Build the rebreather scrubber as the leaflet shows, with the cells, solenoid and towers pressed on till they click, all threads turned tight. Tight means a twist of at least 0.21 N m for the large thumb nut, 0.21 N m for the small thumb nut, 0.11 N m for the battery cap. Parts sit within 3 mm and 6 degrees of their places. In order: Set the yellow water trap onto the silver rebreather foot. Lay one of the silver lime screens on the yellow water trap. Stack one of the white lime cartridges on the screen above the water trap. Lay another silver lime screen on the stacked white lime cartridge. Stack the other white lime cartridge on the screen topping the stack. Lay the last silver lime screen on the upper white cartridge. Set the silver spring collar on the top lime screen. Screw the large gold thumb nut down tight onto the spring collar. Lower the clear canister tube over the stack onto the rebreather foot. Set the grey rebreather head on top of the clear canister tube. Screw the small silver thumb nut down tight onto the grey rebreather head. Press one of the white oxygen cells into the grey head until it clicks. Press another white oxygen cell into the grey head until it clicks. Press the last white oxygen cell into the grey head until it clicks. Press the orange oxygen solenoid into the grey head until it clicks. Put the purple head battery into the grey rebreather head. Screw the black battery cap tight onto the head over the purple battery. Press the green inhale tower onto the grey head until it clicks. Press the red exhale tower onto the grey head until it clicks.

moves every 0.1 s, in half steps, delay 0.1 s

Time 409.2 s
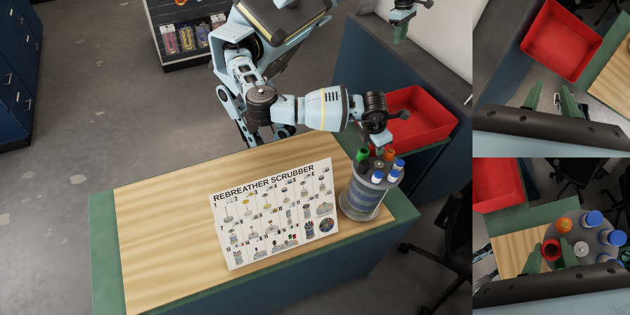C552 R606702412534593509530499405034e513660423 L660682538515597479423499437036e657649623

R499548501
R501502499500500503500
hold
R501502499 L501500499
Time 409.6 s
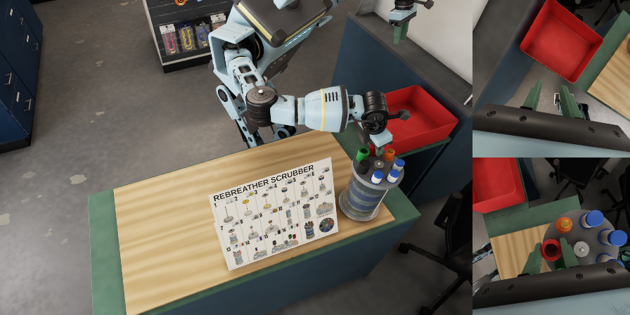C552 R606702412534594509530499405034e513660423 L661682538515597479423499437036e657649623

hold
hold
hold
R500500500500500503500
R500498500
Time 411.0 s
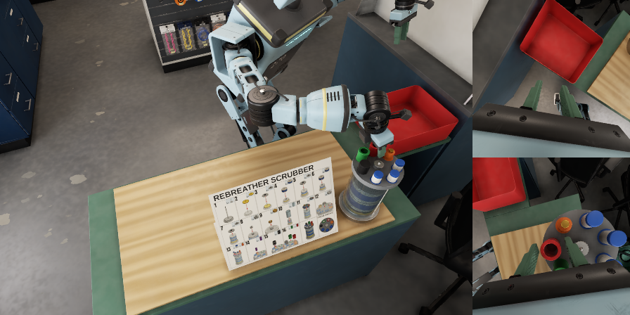C552 R606702412532594510531500405052e514659423 L661682538515597479423499437036e657649623

R496440501500504500500
R474422508499516501500
R447422514500530503500e449456496 Le500500500
R420434520500544503500e422462494
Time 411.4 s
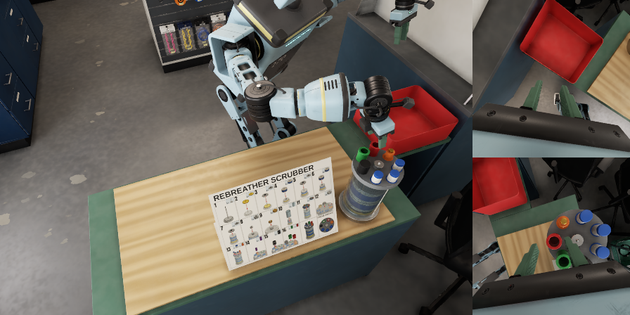C552 R601686413532594506520499402052e509652423 L661682538515597479423499437036e657649623

R400456526500554506500e402470496
R392474528500558506500
R387478529500560506500
R387488529501560507500
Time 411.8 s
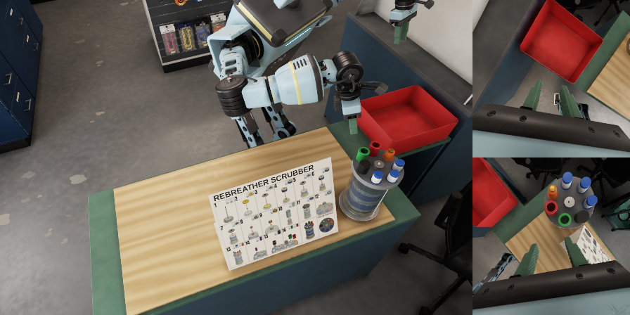C552 R578678419529595492477499403052e488648423 L661682538515597479423499437036e657649623

R390494529503556506500
R409508526504544504500
R434518518503530503500
R466520510501516504500
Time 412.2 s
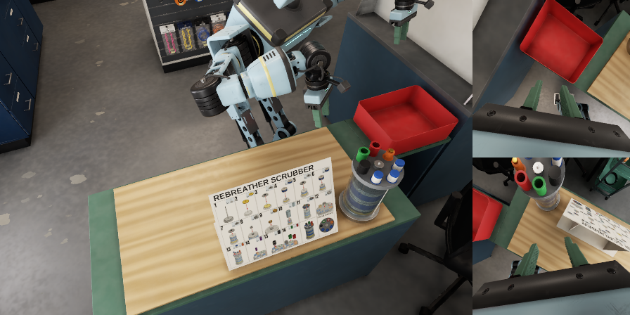C552 R558679425523596484446499416052e473650425 L660682538515597479423499437036e657649623

R487518504501508504500
R496512501
hold
R500502500
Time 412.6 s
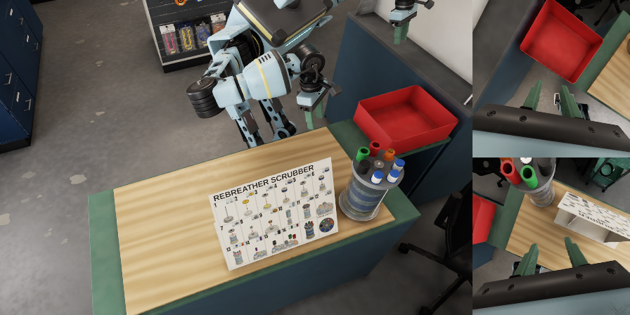C552 R556682425521596484443499418052e472651425 L661682538515597479423499437036e657649623

hold
hold
hold
hold
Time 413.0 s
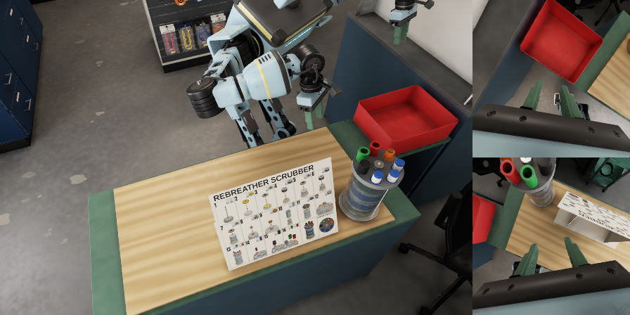C552 R557682425521596484443499418052e472651425 L661682538515597479423499437036e657649623

hold
hold
hold
hold
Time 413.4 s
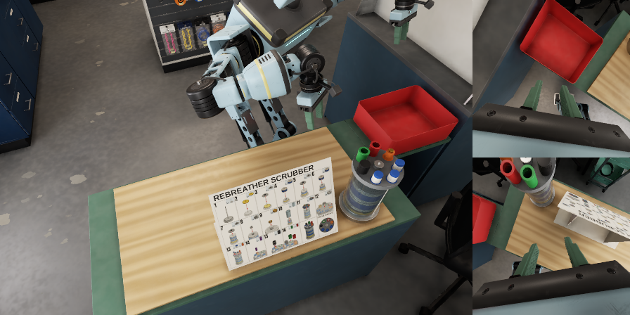C552 R557682425521596484443499418052e472651425 L661682538515597479423499437036e657649623

done
